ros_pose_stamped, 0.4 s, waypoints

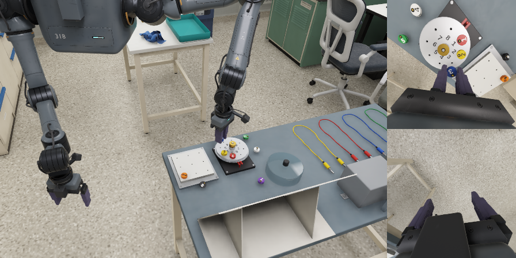R 463 -2 857, 0 0 -100, 0 -100 0, 94. L 171 513 919, 0 0 -100, 83 -56 0, 24. Base. Camera 1034 444 1717, -75 -4 -66, -6 100 1
right_pose: {position: {x: 0.4633, y: -0.0016, z: 0.8569}, orientation: {x: -1.000, y: 0.000, z: 0.000, w: 0.000}}
right_gripper: {position: 0.0940}
left_pose: {position: {x: 0.1706, y: 0.5126, z: 0.9188}, orientation: {x: -0.884, y: -0.467, z: -0.001, w: 0.000}}
left_gripper: {position: 0.0235}
base: {forward: 0.0000, left: 0.0000, turn_left: 0.000}

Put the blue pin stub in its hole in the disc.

right_pose: {position: {x: 0.4632, y: -0.0021, z: 0.8569}, orientation: {x: -1.000, y: 0.000, z: 0.000, w: 0.000}}
left_pose: {position: {x: 0.1713, y: 0.5133, z: 0.9108}, orientation: {x: -0.894, y: -0.447, z: -0.001, w: -0.001}}
left_gripper: {position: 0.0005}
base: {forward: -0.0001, left: 0.0000, turn_left: 0.000}
